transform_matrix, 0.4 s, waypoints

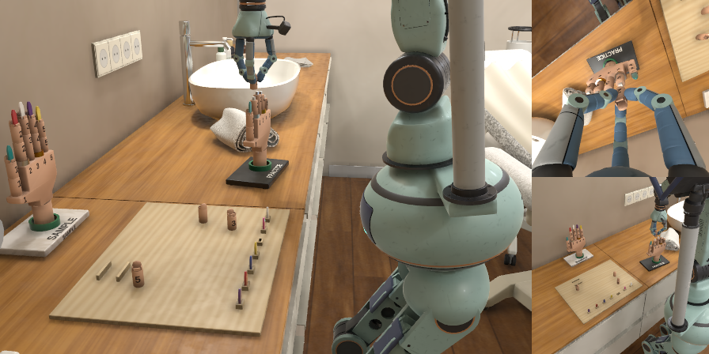R 328 -114 255, 0 0 -100, 88 47 0, 12, tips 0 -13 146, 13 8 146, -12 7 146. Base. Camera 150 1108 482, 12 -93 -36, -99 -12 -1
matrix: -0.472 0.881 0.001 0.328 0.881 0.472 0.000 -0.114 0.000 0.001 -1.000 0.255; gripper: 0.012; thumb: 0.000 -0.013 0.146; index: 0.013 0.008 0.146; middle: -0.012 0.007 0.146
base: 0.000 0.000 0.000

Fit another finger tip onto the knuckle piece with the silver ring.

matrix: -0.438 0.899 0.003 0.328 0.899 0.438 0.006 -0.115 0.004 0.005 -1.000 0.242; gripper: 0.000; thumb: 0.000 0.003 0.137; index: -0.009 -0.004 0.131; middle: 0.011 -0.006 0.131
